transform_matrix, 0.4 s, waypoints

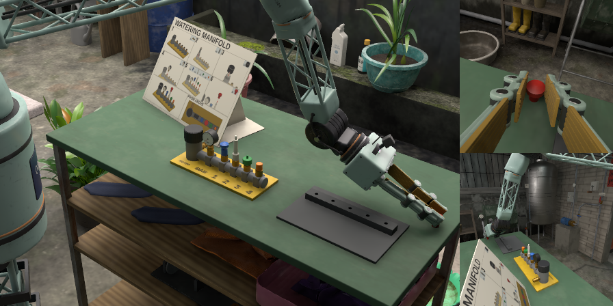R 1069 -328 40, 64 -59 -50, -68 -73 0, 28. Base. Camera 217 -1399 976, 25 82 -52, 96 -29 1
matrix: 0.365 -0.679 0.637 1.069 -0.339 -0.734 -0.588 -0.328 0.867 -0.001 -0.498 0.040; gripper: 0.028
base: 0.000 0.000 0.000

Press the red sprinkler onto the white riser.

matrix: 0.365 -0.677 0.639 1.054 -0.339 -0.736 -0.586 -0.315 0.867 -0.003 -0.498 0.068; gripper: 0.000
base: 0.000 0.000 0.001
